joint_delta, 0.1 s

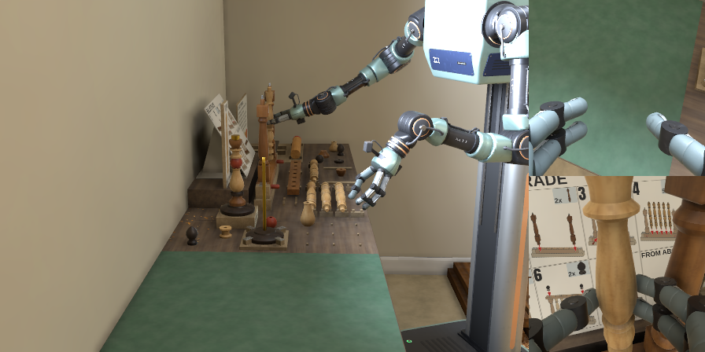R joints -28 64 86 -40 -26 -153, 488 -686 244, 81 -48 -34, -51 -86 0, 25, tips 0 -22 145, 12 21 147, -12 19 146. L joints -3 9 113 8 -69 92, 542 268 208, 64 -2 -77, -3 -100 0, 51, tips 0 35 145, 12 -34 147, -12 -34 147. Torso joints 822. Base. Camera 1190 1655 681, -27 -93 -26, -96 28 -1

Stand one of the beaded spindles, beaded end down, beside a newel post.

R508495491510516481486t500525489i500478492m500482493 L500500500500500500501t500500500i500500500m500500500 B500500500
